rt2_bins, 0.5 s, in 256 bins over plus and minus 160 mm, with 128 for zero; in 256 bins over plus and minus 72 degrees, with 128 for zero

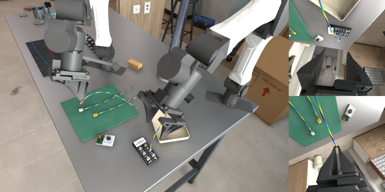R 405 -194 129, 44 -2 -90, 59 76 27, 9. L 410 53 110, 48 -36 -80, 60 80 0, 64. Camera 736 92 533, -71 -19 -68, -33 94 9

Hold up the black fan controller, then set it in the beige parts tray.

0 133 130 146 161 141 131 255 121 109 124 123 127 193 39
